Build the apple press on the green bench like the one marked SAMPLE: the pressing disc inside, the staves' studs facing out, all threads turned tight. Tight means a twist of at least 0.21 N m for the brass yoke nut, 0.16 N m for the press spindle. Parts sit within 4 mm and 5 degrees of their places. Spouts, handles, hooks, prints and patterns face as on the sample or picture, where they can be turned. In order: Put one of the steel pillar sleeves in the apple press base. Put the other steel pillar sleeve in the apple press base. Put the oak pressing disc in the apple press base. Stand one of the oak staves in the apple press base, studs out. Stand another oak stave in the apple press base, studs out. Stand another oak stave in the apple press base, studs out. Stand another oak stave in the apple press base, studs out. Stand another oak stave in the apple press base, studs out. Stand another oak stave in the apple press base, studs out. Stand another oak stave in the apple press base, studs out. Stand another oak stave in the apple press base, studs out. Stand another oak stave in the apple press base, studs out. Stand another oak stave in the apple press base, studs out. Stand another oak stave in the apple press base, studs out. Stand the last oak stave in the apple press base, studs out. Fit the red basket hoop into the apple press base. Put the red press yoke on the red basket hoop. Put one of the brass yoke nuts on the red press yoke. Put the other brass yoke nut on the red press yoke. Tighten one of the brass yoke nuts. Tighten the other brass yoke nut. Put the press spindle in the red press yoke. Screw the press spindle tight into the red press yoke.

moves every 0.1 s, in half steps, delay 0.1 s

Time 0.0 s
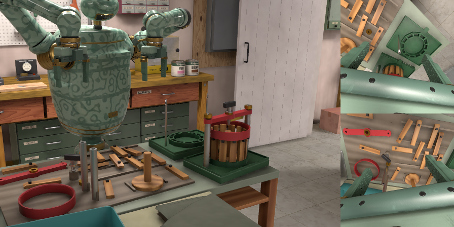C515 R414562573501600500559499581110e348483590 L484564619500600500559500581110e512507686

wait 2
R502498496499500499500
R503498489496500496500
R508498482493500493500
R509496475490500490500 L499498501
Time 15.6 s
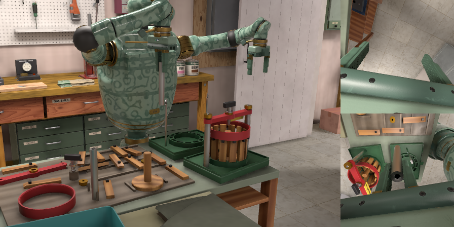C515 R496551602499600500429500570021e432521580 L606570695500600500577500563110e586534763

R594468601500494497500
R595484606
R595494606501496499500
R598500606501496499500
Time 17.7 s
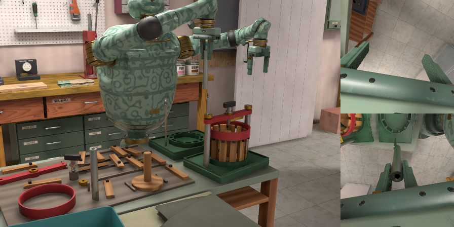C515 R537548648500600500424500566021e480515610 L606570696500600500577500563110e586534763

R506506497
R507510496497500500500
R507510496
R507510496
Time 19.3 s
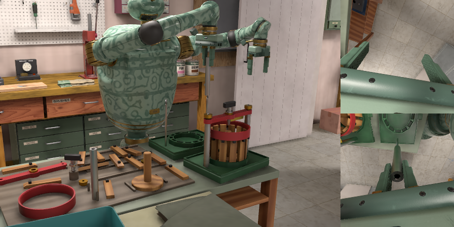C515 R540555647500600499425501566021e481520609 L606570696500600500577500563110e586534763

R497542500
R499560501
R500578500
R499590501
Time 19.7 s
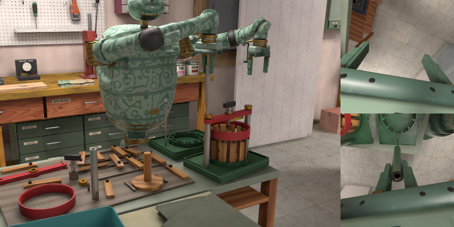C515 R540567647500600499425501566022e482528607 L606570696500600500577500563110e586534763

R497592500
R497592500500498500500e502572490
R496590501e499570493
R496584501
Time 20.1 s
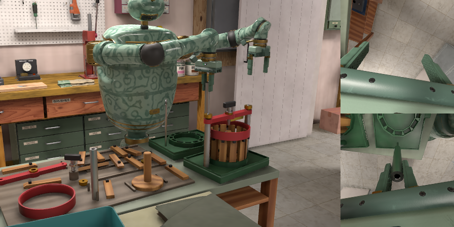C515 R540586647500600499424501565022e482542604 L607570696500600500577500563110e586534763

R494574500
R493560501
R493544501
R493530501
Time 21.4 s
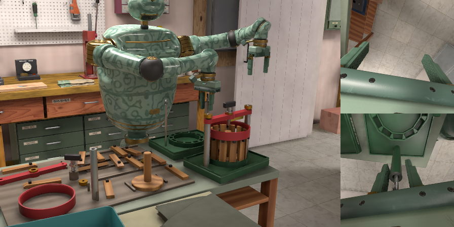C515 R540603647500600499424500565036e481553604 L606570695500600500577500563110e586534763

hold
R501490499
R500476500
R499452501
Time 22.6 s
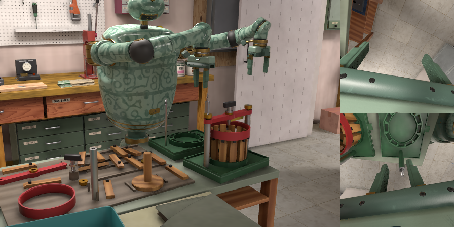C515 R526576628501600500425501566036e468535592 L606570696500600500577500563110e586534763

R419516392499502501500
R419516392e394512446
R421516390500502503500e391516455
R422514392
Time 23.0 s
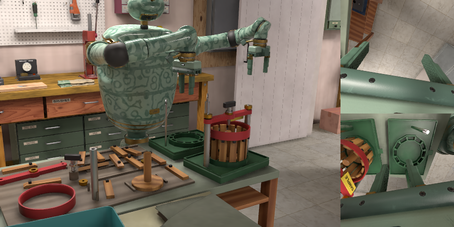C515 R512579608501600500426501567036e446538580 L606570696500600500577500563110e586534763

R419516392499502501500
R419514392499502501500
R419514392
R421514393499502501500
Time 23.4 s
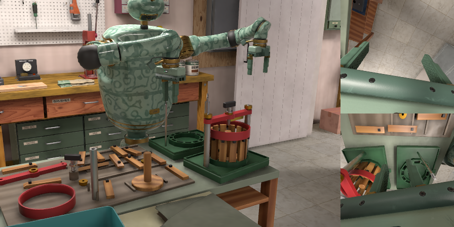C515 R496582585500600500427500568036e425539576 L606570696500600500577500563110e586534763

R421514393499504501500
R421514390
R421514390
R421514393500502500500
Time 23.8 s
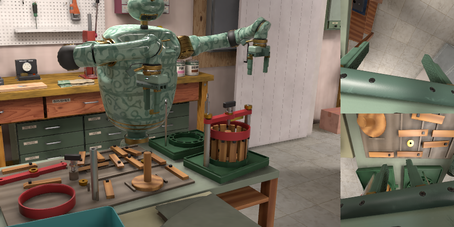C515 R477585560500600500428500569036e409539577 L606570695500600500577500563110e586534763

R421514393
R422514392499502501500
R422512392
R421512390499502501500
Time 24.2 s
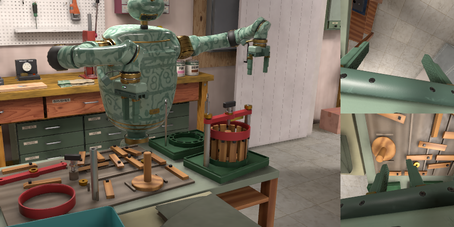C515 R463588540500600500429500570036e402540579 L606570695500600500577500563110e586534763

R422514392499504501500
R426514399
R433512409
R447508426
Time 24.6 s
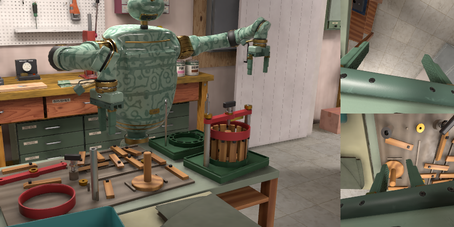C515 R447591517501600501430500571036e406540578 L606570695500600500577500563110e586534763

R466504450
R484502474
R496500490
hold
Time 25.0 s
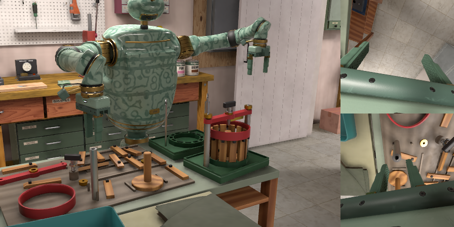C515 R443591512500600500430500571036e410540577 L606570695500600500577500563110e586534763

hold
hold
hold
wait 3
R500506500500504500500
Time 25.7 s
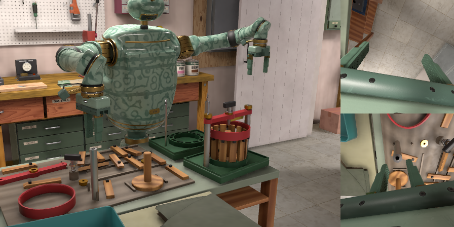C515 R443591512500600500430500571036e410540577 L606570695500600500577500563110e586534763

R500514500500506500500
R499524499500506500500
R497532500499508499500
R497538500
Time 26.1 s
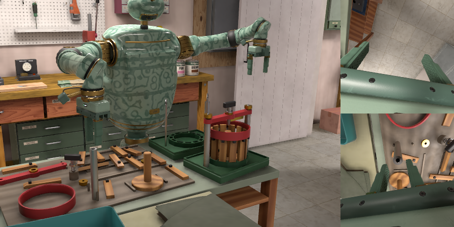C515 R443597512501600499434501575036e410542577 L606570695500600500577500563110e586534763

R497540500500504500500
R500540500
R500536500
R500530500
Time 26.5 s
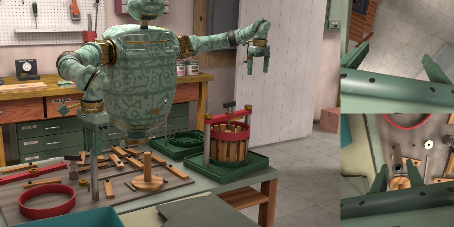C515 R443604512500600500435500576036e411546577 L606570695500600500577500563110e586534763

R499524501
R499514501
R500506500
R500502500
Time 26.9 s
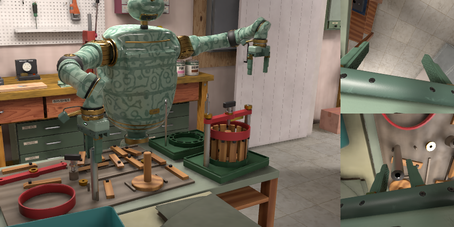C515 R443608512500600500435500576036e411548577 L606570695500600500577500563110e586534763

hold
hold
R500498500500500500463
hold
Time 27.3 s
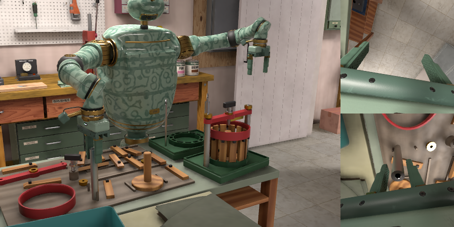C515 R443608512500600500435501576035e411548577 L606570695500600500577500563110e586534763

hold
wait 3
R499484501
R500468503
R503442506499498499500
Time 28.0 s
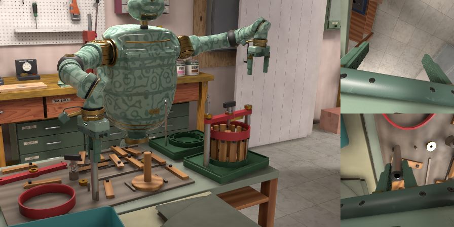C515 R443606512500600500435500576021e411547577 L606570695500600500577500563110e586534763

R505422514500494500500
R516410534500482500500
R528416556500468500500
R540430580500456500500
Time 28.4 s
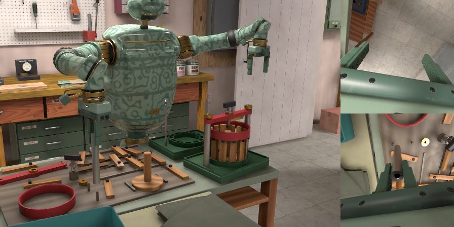C515 R447589518501600499426501567021e405539578 L606570695500600500577500563110e586534763

R548444597503446500500
R554450609503440500500
R558452613503438500500
R558454616503436500500
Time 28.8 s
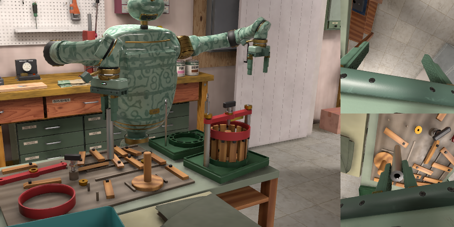C515 R455579536500600499407501537021e398534580 L606570695500600500577500563110e586534763

R558454616503436500500
R558454613503436500500
R558452613501436501500
R558452613500436500500
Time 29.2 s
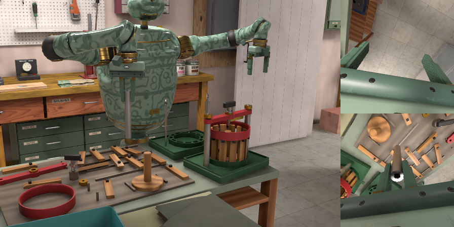C515 R467570560500600499400500493021e400529580 L606570695500600500577500563110e586534763

R558452613501438499500
R556454615503438500500
R556452615503436500500
R559452615501436501500
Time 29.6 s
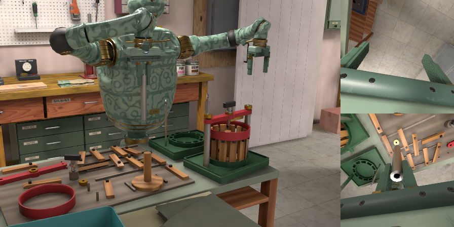C515 R479560583500600499413499450021e410523580 L606570695500600500577500563110e586534763

R558454613501438501500
R551458603503444500500
R543464589501450499500
R531474564501464499500
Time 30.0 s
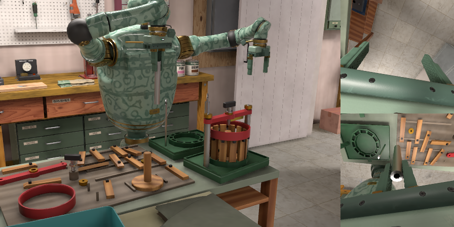C515 R489551605499600499441499419021e426515581 L606570696500600500577500563110e586534763

R520482542501476499500
R511490520503488500500
R504496507
hold
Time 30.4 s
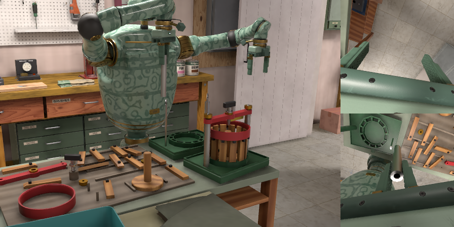C515 R493548612500600500454500411021e430513583 L606570695500600500577500563110e586534763

hold
R499498501
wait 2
R497498500
hold
R499498501
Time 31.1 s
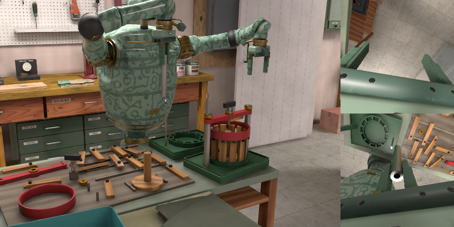C515 R493548612500600500454500411021e430513583 L606570695500600500577500563110e586534763

hold
hold
R501500504
R503500509
R505502514
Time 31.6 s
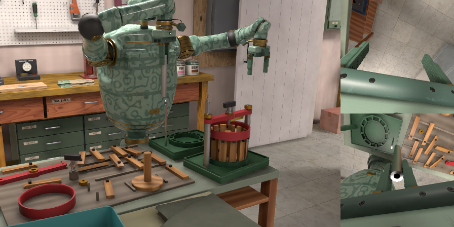C515 R493549613500600500454500411021e431513583 L606570695500600500577500563110e586534763

R509504519
R511506520
R509508516
R505510511
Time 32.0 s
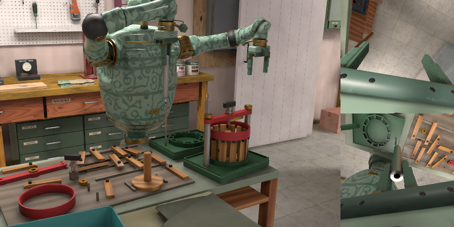C515 R495550616500600500454500411021e434514583 L606570696500600500577500563110e586534763

R503512506
R500512503
R499514501
R500512500
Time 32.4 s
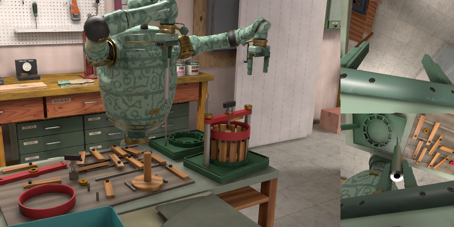C515 R496553617500600500454500411021e435516582 L606570695500600500577500563110e586534763

R500506500499500499500
R500502500
hold
hold
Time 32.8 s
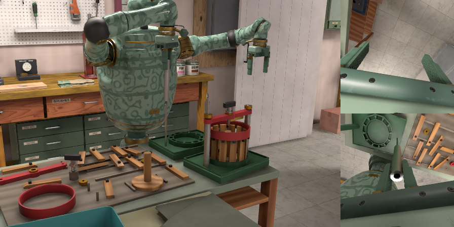C515 R496554617500600500454500411021e435516582 L606570695500600500577500563110e586534763

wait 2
R499508501
R499522501
R500542500
R500560500
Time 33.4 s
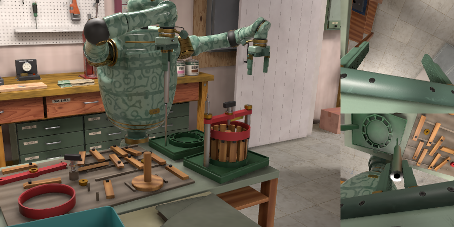C515 R496559617500600499454500411021e435519581 L606570696500600500577500563110e586534763

R499578501
R497588500
R499594501
R499594501
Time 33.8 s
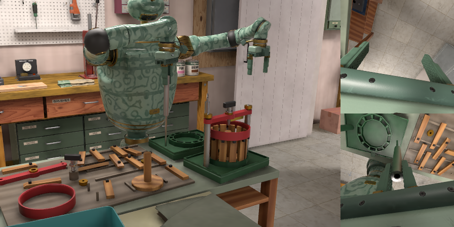C515 R496574617500600499454499411020e435530578 L606570696500600500577500563110e586534763

R499588501
R499580501
R500570500
R500558500
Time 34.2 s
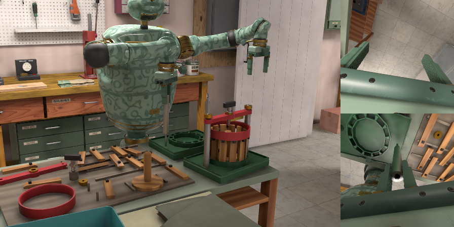C515 R496593617501600499454500411020e435541577 L606570695500600500577500563110e586534763

R501542501
R501530501
R501518501
R501510501
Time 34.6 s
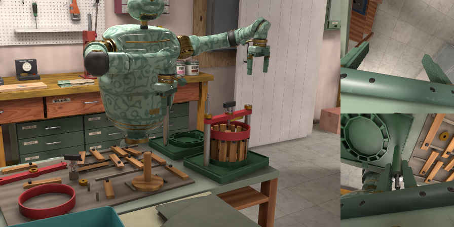C515 R496601617500600500453500411020e435545577 L606570695500600500577500563110e586534763

hold
hold
hold
R501498501500498500517
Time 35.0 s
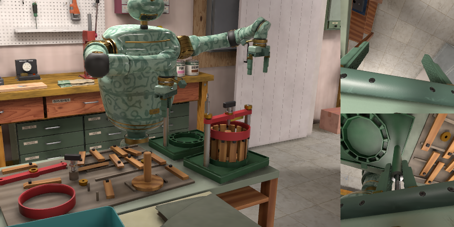C515 R496602617500600500453500411020e435545577 L606570695500600500577500563110e586534763

hold
R500498500
hold
R497490500
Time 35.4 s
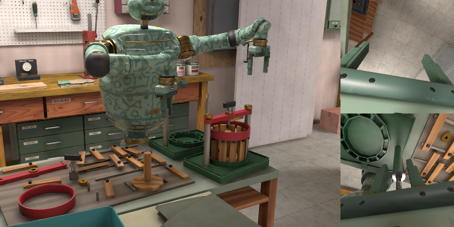C515 R496602617500600500454500411037e435545577 L606570696500600500577500563110e586534763

R499478501
R500452500
R499424501
R499404493
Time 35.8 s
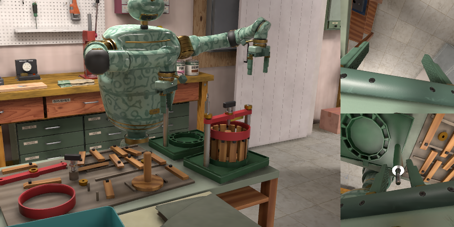C515 R496593617501600500454500411037e435540577 L606570695500600500577500563110e586534763

R495406480500498500500
R490430457501496501504
R485464429501494501500
R480502403499492501500
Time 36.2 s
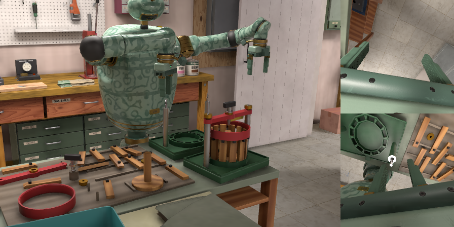C515 R494579608500600500457500410041e429531577 L606570696500600500577500563110e586534763

R476530385499492501500
R474544373499492501500
R474550371500492500500
R474550373499492499500
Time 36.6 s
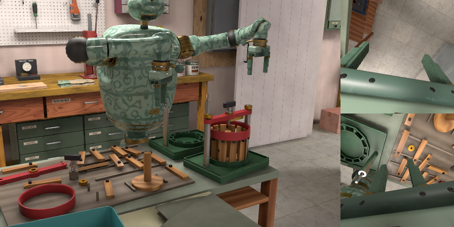C515 R490586583500600501462501407041e417534577 L606570695500600500577500563110e586534763

R472552372497492500500
R472550372497492500500
R474550371499492501500
R476546379499494501500
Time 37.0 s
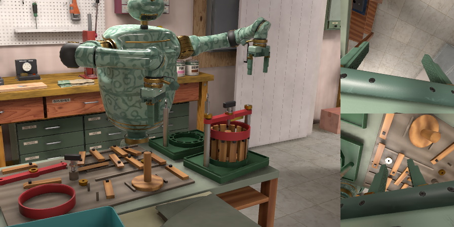C515 R484596557500600501467501405041e415538576 L606570696500600500577500563110e586534763

R479542393497494500500
R482534415
R487524443497496500500
R494512467
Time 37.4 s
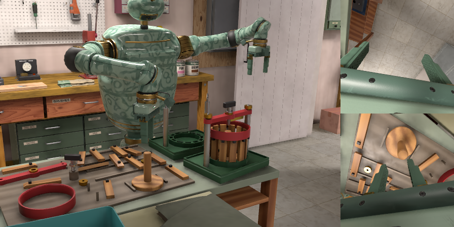C515 R481604538500600500471500404041e419541576 L606570695500600500577500563110e586534763

R498506486
hold
hold
hold
R501504501500506500500
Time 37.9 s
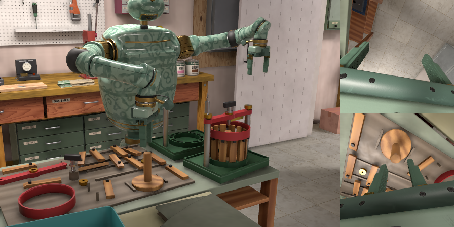C515 R481604537500600500471500404041e420542576 L606570695500600500577500563110e586534763

R503508503500512500500
R504518504500518497500
R504524504500520497500
R503532503500520497500
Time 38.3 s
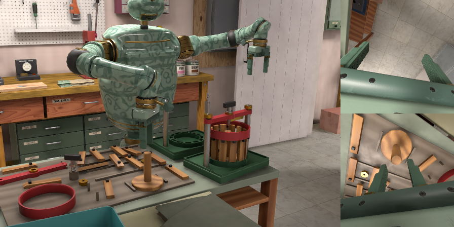C515 R481608537501600500460500408041e420544576 L606570695500600500577500563110e586534763

R504536502500516497500
R501538501
R501536501500502500500
R499530501
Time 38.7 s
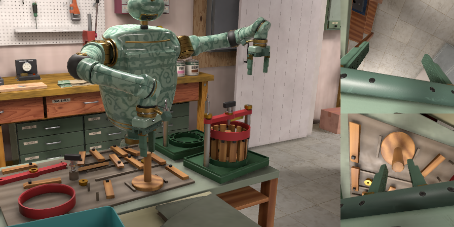C515 R482615537502600500454501411041e421548576 L606570695500600500577500563110e586534763

R500524500
R500516500
R501508501
hold
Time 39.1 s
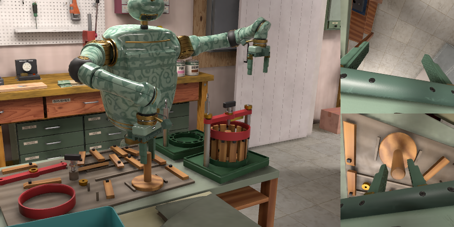C515 R482619537502600500454501411041e421550576 L606570695500600500577500563110e586534763

hold
R499498501500500500460
hold
hold
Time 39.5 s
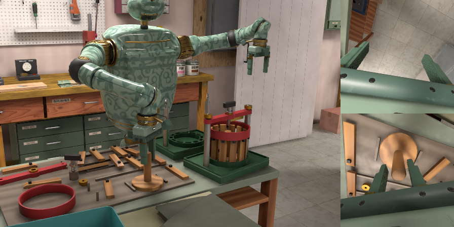C515 R482619538502600500454501411025e421550576 L606570695500600500577500563110e586534763

hold
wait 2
R500486503
R501470507
R509446521
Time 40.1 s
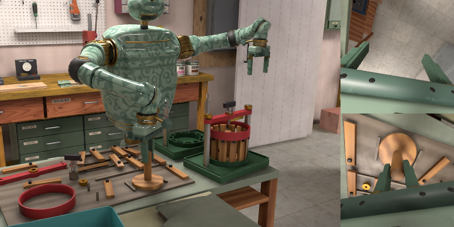C515 R482617538502600500454501411025e421549576 L606570695500600500577500563110e586534763

R516428540
R525414564
R532408580
R537406592
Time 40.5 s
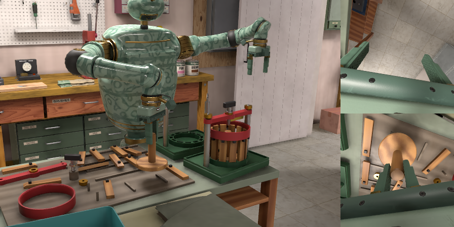C515 R487601550502600499454500411025e418541576 L606570695500600500577500563110e586534763

R538406596
R537408597
R537408597
R537408597
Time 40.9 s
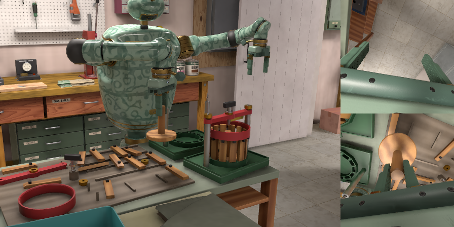C515 R494582570502600500454500411025e421531577 L606570695500600500577500563110e586534763

R540408597
R540408597501498501500
R540408600
R540418600
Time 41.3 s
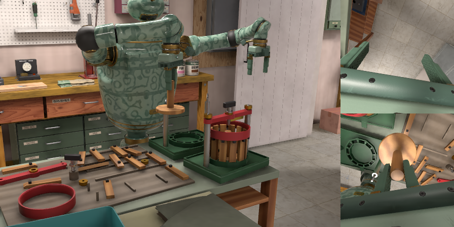C515 R502563590501600500455500411025e431521580 L606570695500600500577500563110e586534763

R540432603500500500500
R542452611
R546470616
R546494616
